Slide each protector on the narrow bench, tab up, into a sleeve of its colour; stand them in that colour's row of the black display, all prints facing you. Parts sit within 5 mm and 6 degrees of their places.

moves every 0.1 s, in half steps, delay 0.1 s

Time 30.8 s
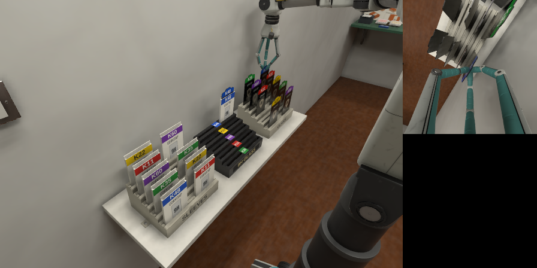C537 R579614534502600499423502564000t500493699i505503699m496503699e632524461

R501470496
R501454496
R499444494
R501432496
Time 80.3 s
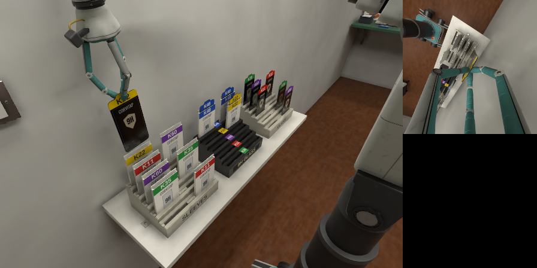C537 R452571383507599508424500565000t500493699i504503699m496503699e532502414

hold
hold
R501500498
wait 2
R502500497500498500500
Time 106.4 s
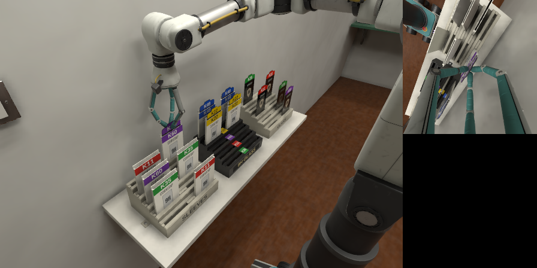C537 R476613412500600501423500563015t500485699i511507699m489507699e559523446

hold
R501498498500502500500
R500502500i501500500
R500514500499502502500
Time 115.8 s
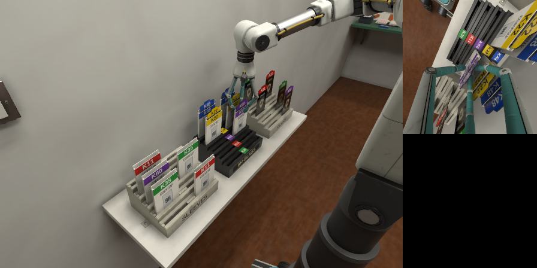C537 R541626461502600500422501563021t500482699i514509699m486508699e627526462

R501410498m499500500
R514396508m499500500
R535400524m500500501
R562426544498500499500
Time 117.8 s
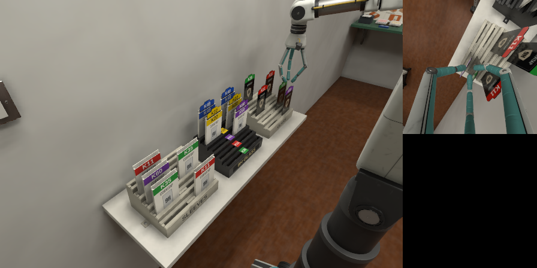C537 R604620511503600497424505564021t500483699i514509699m485508700e664522449

hold
R503504500
R501500498500500500500
R501498496
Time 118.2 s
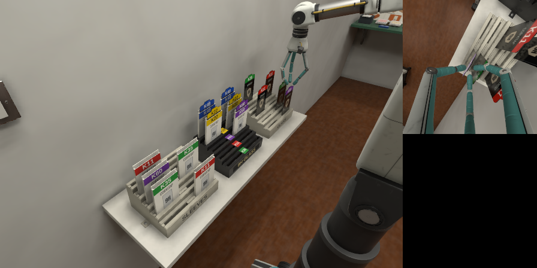C537 R605622512504600497424504564021t500483699i514509699m485508700e664522449

hold
R498500496
R500514497e488498509
R500530497
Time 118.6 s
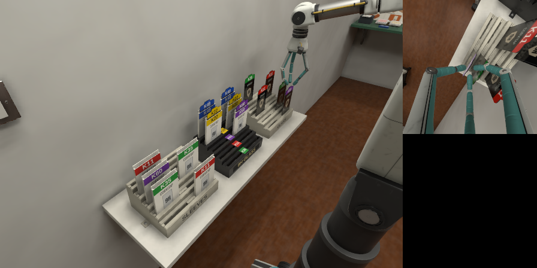C537 R605623512504600497424505564021t500483699i514509699m485508700e664522450

R501538496
R501536496t500502501i498498501m503498500
R502526494t500504501i496497501m505497500
Rt500505500i496497500m505497500
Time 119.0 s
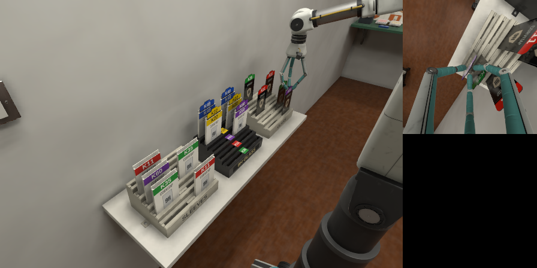C537 R605629512504600497424505564016t500485700i513507700m488507700e662522451

R506504492502500501500t500506500i494497500m505497500
R507498490502500504500t500506500i494497500m505497500
Rt500505500i495497500m505497500
R503496492503500502500t500502500i495497500m505497500
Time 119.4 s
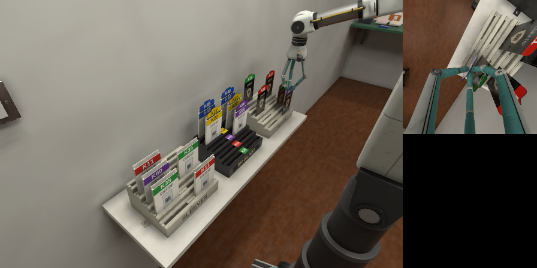C537 R606630511502600498424503564003t500491700i506504700m494504700e664522450

R501496496t500505498i494496497m505497497
Rt500511496i488493494m511493494
Rt500515494i483490491m517490491
Rt500514494m516490492
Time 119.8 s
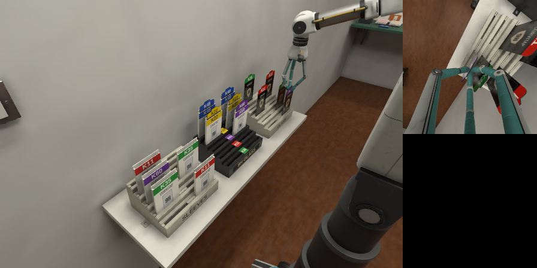C537 R606630511502600499423502564000t500493699i504503699m495503699e664522449

R500488497t500514494i484489492m517490492
R500476497i483489492
R500462497t500513495
R501450496
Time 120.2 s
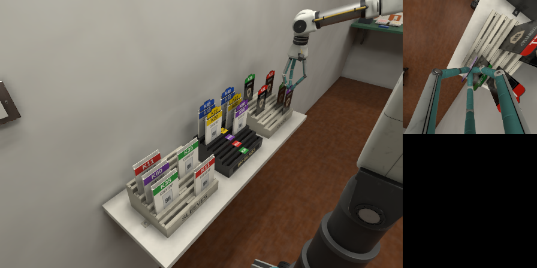C537 R606626511502600499424502564000t500493699i504503699m496503699e665522449

R501440496
R501430496
R494414491
R488394483
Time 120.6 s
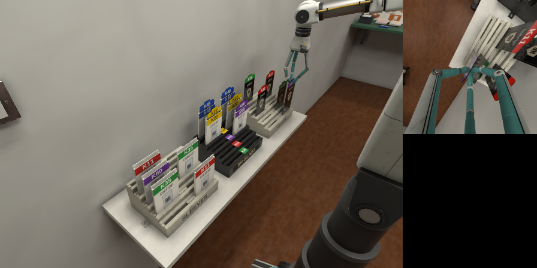C537 R606615511502600499424502564000t500493699i504503699m496503699e667521447

R466390465
R442400441
R421422418
R408440406
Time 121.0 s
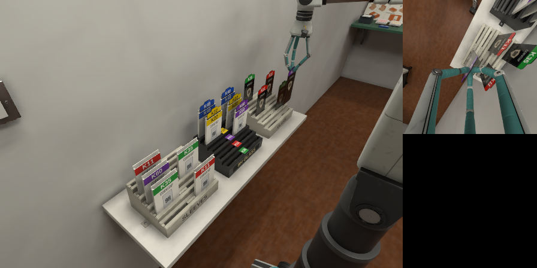C537 R598601504502600499423502564000t500493699i504503699m496503699e669519446

R403454399501500498500
R400464397
R397470395501500498500
R398474393501500498500
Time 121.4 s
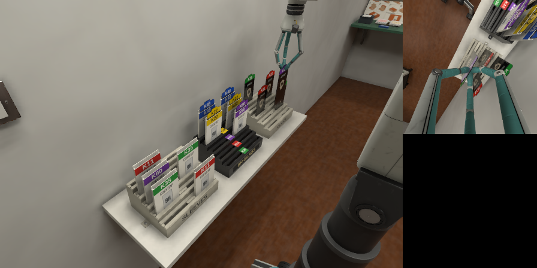C537 R581595486503600501424502564000t500493699i504503699m496503699e664519449

R396476392
R398476393501500498500
R398478393
R397478395503500500500
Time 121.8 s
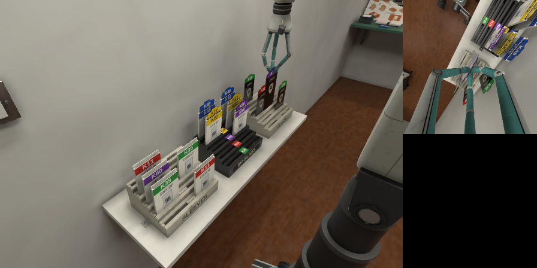C537 R566592471504600501424502564000t500493699i504503699m496503699e654519455

R397478395
R396476392503500500500
R396476392
R396476392503500500500
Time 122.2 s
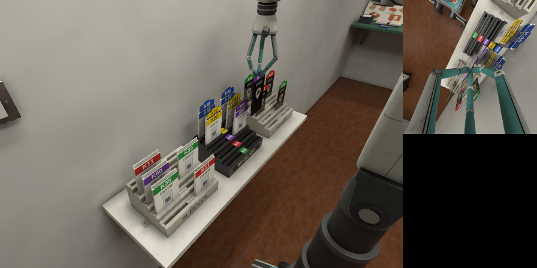C537 R548588453504600503424501564000t500493699i504503699m496503699e637519461

R398478393
R398478393503500500500
R398478393
R396478392501500498500
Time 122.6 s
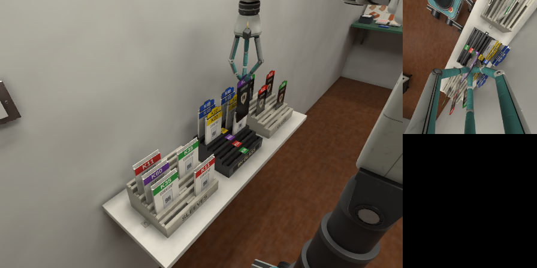C537 R531585436505600505424501565000t500493699i504503699m496503699e616519463

R398478393501500498500
R399478391
R398476393503500500500
R398476393
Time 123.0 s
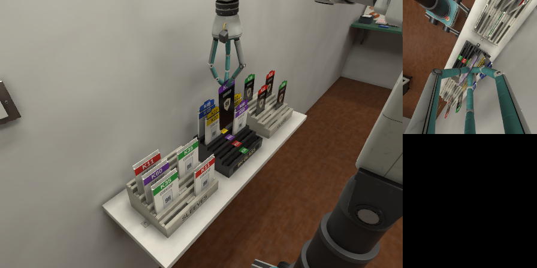C537 R515582420506600506424501564000t500493699i504503699m496503699e592518461

R398476393503498500500
R396478392e375392441
R398478393e382388434
R398476396503500502500
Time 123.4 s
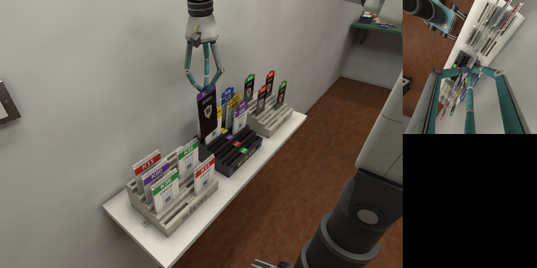C537 R500579405507600507423501564000t500493699i504503699m496503699e570507452

R399478394502502501500
R398480396
R397482395
R397486395
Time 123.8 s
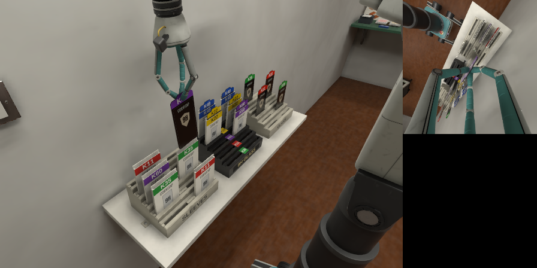C537 R483576389507599508424501564000t500493699i504503699m496503699e551502438

R403494399
R413504409
R431516428e440510427
R455524451
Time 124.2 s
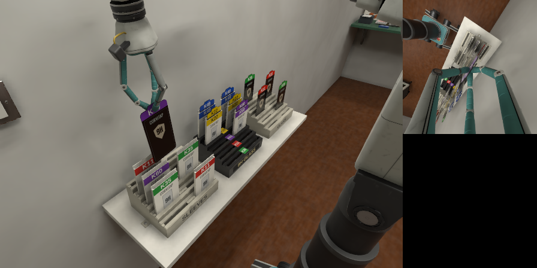C537 R469576374507599508424501564000t500493699i504503699m496503699e537503423

R476524472
hold
hold
hold
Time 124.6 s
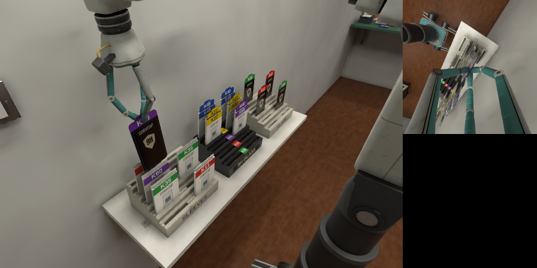C537 R466579371507599508424500564000t500493699i504503699m496503699e535505420

hold
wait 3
R501500498
hold
hold
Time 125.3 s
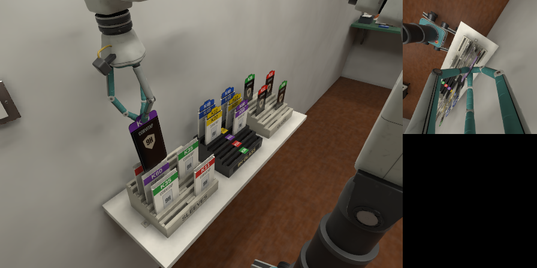C537 R466579371506600507424500564000t500493699i504503699m496503699e535505420

R500498497501500498500
R501498496
R501498496
hold
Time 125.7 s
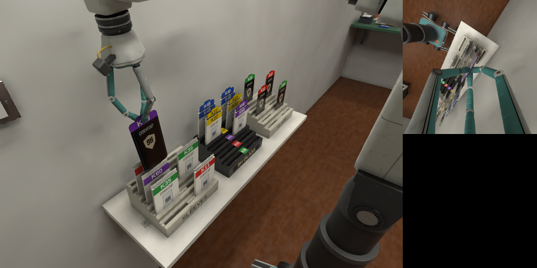C537 R466579371507599508424500564000t500493699i504503699m496503699e535505420

R504502495502498501500
R504506495502496504500
R504510495
R501512496
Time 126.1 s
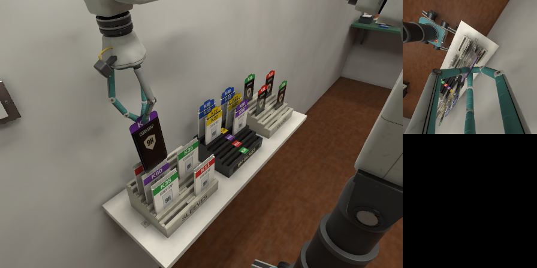C537 R466580371506599509423499563000t500493699i504503699m496503699e535505421

R500510497
R497510500
R494508501
R493508502
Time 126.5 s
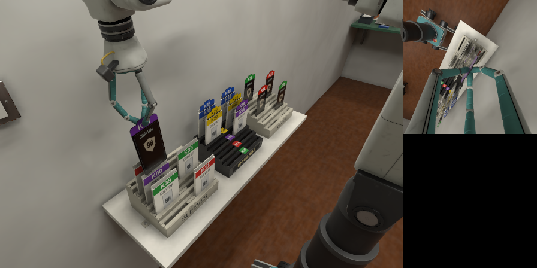C537 R466582371505599509422499563000t500493699i504503699m496503699e535506421

R494508501
R496510499
R496510495
R496510492
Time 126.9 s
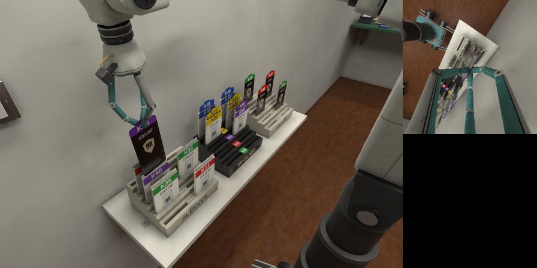C537 R465584372505599509422499563000t500493699i504503699m496503699e535507420

R497508490
R497510490
R499510492
R499510494
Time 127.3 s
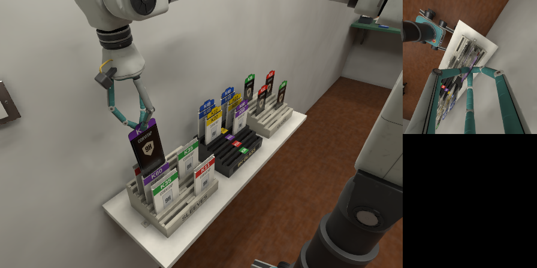C537 R464586371505599509422499563000t500493699i504503699m496503699e534508420

R499506494
hold
hold
hold
R509512504498500503500
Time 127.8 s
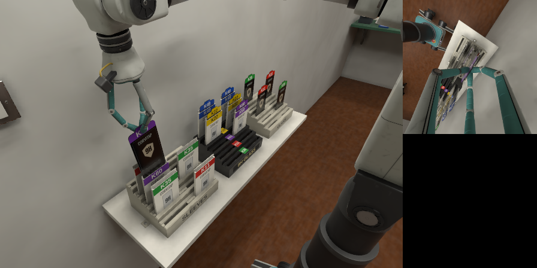C537 R464587370505599509422499563000t500493699i504503699m496503699e534509419

R518528513492500507500
R523548522490500510500
R525566524487500510500
R520590517491500508500
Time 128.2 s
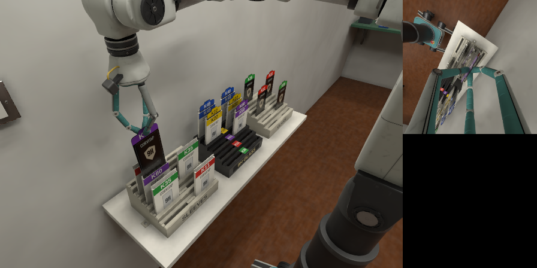C537 R467593373501600504422498563000t500493699i504503699m496503699e538513426

R512610507494500505500e519562524
R504620501e505564504
R501616498e501558498
R501594496
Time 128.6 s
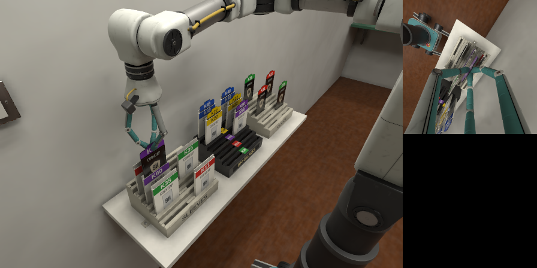C537 R468611374499600501422498563000t500493699i504503699m496503699e540523429

R502570497t500510496i487492494m513492494
R501540496t500503499i496497498m504497498
R500520497t500499500i501500500m499500500
R500508497t500499500i501501500m499501500
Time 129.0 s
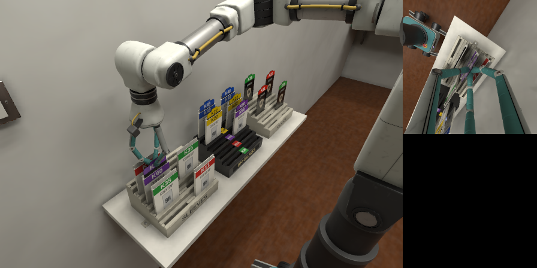C537 R468620374499600501422498563001t500492699i505504700m495504699e540528428

Rt500499500i501501500m499501500
Rt500498500i502501500m498501500
Rt500495500i506503500m495503500
Rt500492500i509504500m492504500
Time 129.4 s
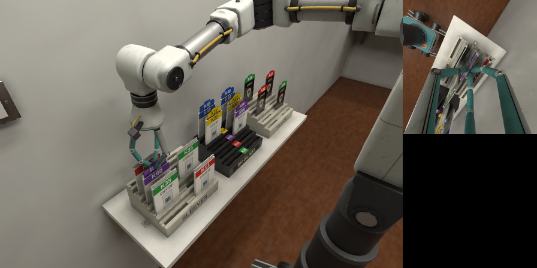C537 R468621374499600501422498563006t500490699i507505700m493505699e540528428

Rt500495500
hold
R498500499500502497500
R497502500
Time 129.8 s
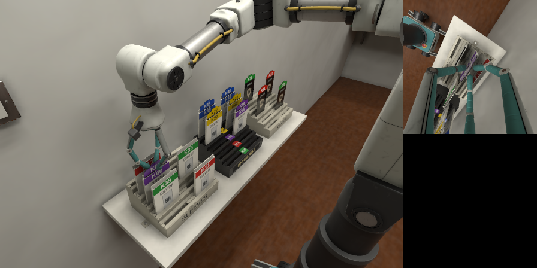C537 R468621374499600501423498563021t500483699i515509700m485509699e540529428

R498514499500502497500
R500526497
R502534497
R502534497t500503500i497498500m503498500
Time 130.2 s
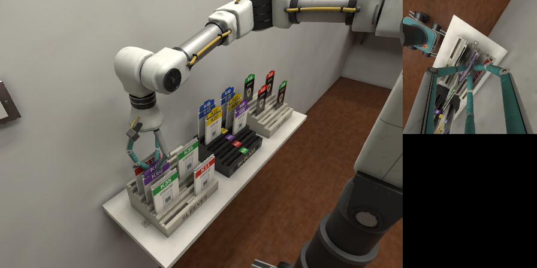C537 R468624375500600501423500564021t500483699i515509700m485509699e540531427

R502524497t500504500i495497500m504497500
Rt500504500i495497500m504497500
R500504497t500504500i495497500m504497500
Rt500504500i495497500m504498500
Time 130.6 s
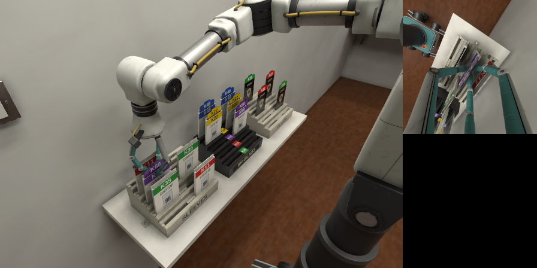C537 R468628375500600501423500564011t500488699i509506700m490506700e540533427

Rt500499500i495497500m501500500
Rt500499500i495496499m499500500
Rt500504499i496496498m504497499
Rt500510497i491494495m510493496
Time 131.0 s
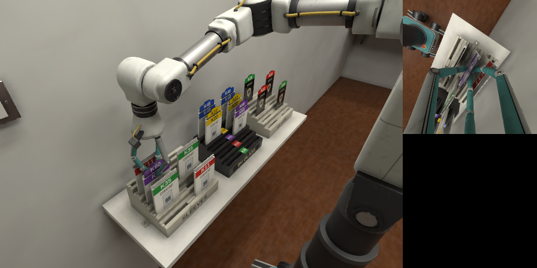C537 R468628374500600501423500564008t500487700i505504700m491506700e540533427

Rt500515495i485490492m516490493
Rt500516494i484489492m515490493
R500490497
R500478497t500514495i486489493
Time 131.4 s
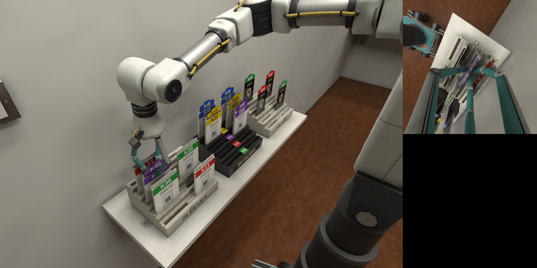C537 R468628374500600501423500564002t500489699i503504699m494504699e540533427

R500462497
R501452498
R501438498
R502424497e501458506
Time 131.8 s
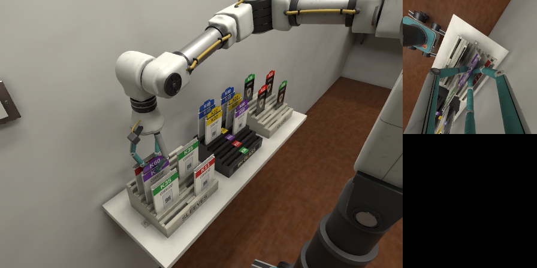C537 R468621375500600501423499564002t500489699i503504699m495504699e540529428

R501402496e501444506
R500380497e501430508
R503364500500500497500i487488493e504426508
R506354505e507422508
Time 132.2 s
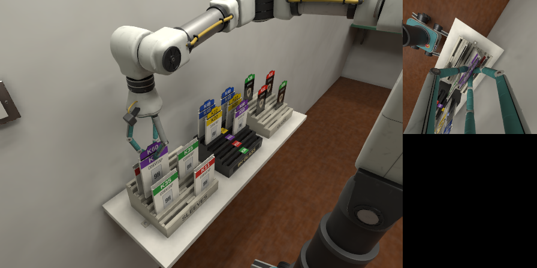C537 R468607375500600501423499564002t500489699i503504699m495504699e540519429

R514352515e516422515
R525358526501500496500e527422520
R542372544
R559392567502500497500
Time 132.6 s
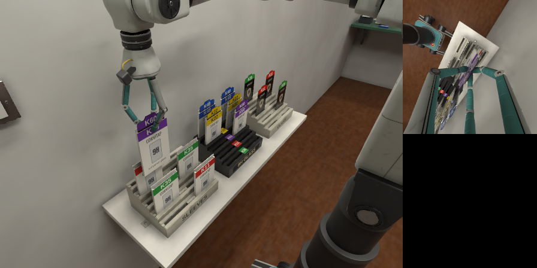C537 R471582379501600501423500564002t500489699i503504699m495504699e544507433

R575422584502500497500
R585456599502500497500
R592488604502500494500
R592512607e601510571
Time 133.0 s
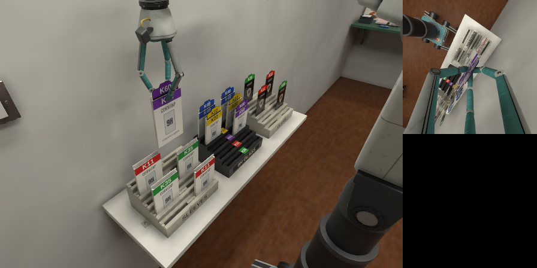C537 R484572394502600502423500564002t500489699i503504699m495504699e558503444

R592528607502500494500i487487493e605516567
R593536605e607520561
R592544604504500495500e611526556
R590554600e607532548
